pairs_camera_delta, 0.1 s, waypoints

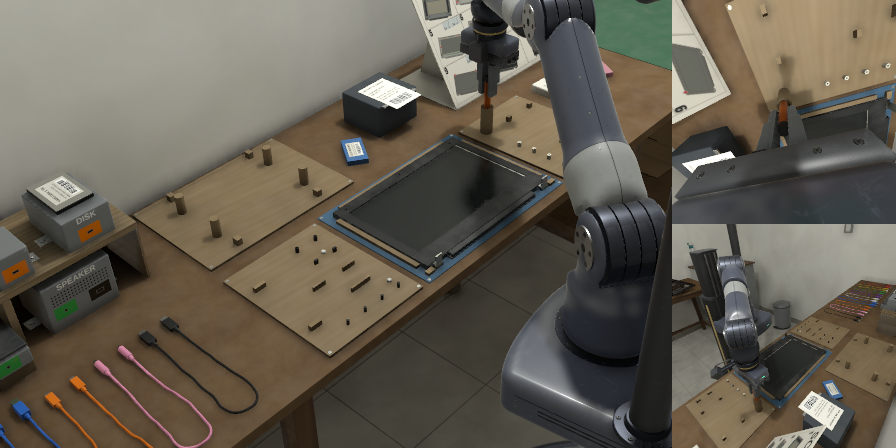R 308 -275 1826, 7 80 60, 69 40 -60, 13. Camera 1816, -7 -79 -60

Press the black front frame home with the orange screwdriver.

position x=+0 y=-1 z=-1 grip=-13
